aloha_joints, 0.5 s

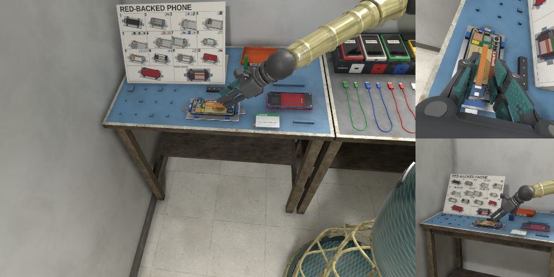R joints 80 51 84 121 39 48 56, 747 -68 886, 62 41 -67, 55 -83 0, 26. Torso joints 642. Base. Camera 271 425 1585, 46 -37 -81, -72 -69 -9
[1.391, 0.883, 1.466, 2.111, 0.679, 0.832, 0.971, 0.23, 0.642, 0.000, 0.000, 0.000]

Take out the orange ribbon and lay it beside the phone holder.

[1.353, 0.879, 1.479, 2.104, 0.643, 0.836, 0.983, 0.17, 0.643, 0.000, 0.000, 0.000]
